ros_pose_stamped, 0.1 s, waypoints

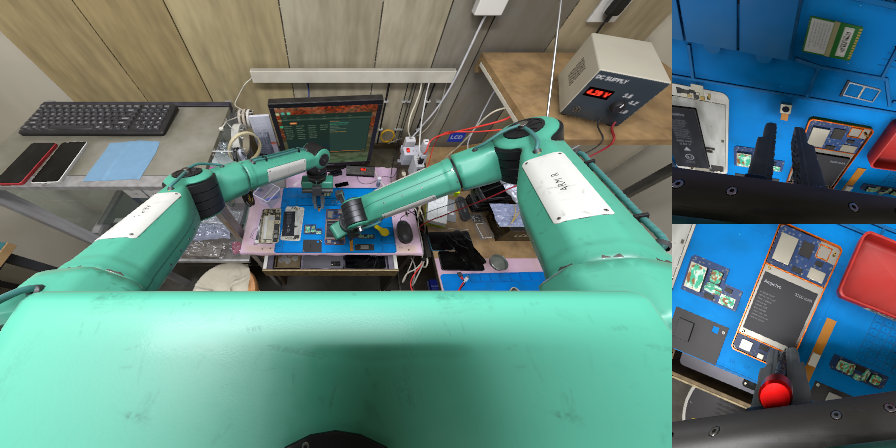R 489 -23 55, 22 15 -96, 54 -84 -1, 6. L 620 66 43, -27 0 -96, 0 -100 0, 16. Base. Head 0 60. Camera 122 0 765, 50 0 -87, 0 -100 0
right_pose: {position: {x: 0.4894, y: -0.0235, z: 0.0549}, orientation: {x: -0.951, y: -0.278, z: -0.128, w: 0.040}}
right_gripper: {position: 0.0061}
left_pose: {position: {x: 0.6201, y: 0.0658, z: 0.0427}, orientation: {x: -0.991, y: 0.001, z: 0.134, w: 0.001}}
left_gripper: {position: 0.0160}
base: {forward: 0.0000, left: 0.0000, turn_left: 0.000}
head: {pan: -0.001, tilt: 1.049}

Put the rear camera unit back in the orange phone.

right_pose: {position: {x: 0.4893, y: -0.0237, z: 0.0521}, orientation: {x: -0.951, y: -0.278, z: -0.126, w: 0.040}}
right_gripper: {position: 0.0000}
left_pose: {position: {x: 0.6202, y: 0.0662, z: 0.0386}, orientation: {x: -0.991, y: -0.019, z: 0.130, w: -0.001}}
base: {forward: 0.0000, left: -0.0005, turn_left: 0.000}
head: {pan: -0.007, tilt: 1.047}
